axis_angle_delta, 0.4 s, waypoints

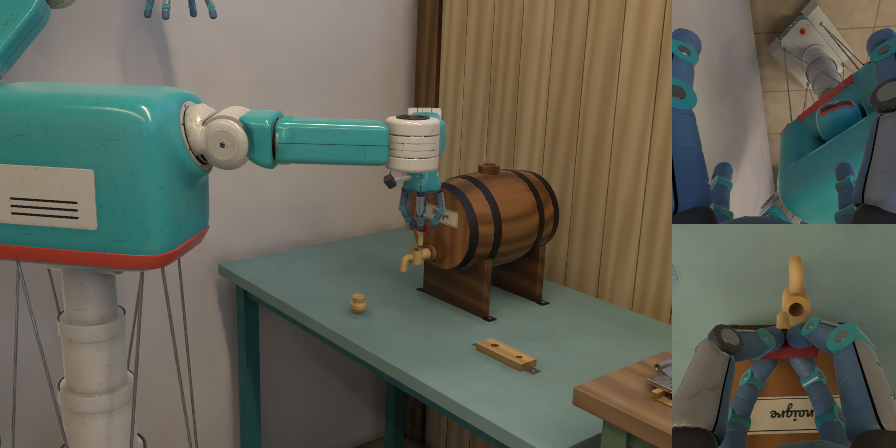R 362 -579 215, 4 0 -100, 100 4 4, 11, tips 0 -10 122, 12 0 121, 0 15 123, -16 0 122. L 350 -57 641, 0 0 -100, 0 -100 0, 126, tips 0 73 123, 73 0 123, 0 -73 123, -73 0 123. Base. Camera -1355 -784 705, 94 21 -28, 22 -97 1

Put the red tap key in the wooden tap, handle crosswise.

right position: 0.5 0.7 -0.5; rotation: -0.35 -0.81 -0.48 1.8; gripper: 0.0; thumb: -0.1 3.1 -2.7; index: -3.8 0.2 -3.9; middle: -0.1 -4.5 -5.6; ring: 4.3 0.2 -4.6
left position: 0.0 0.0 0.0
base: 0.0 0.0 0.0
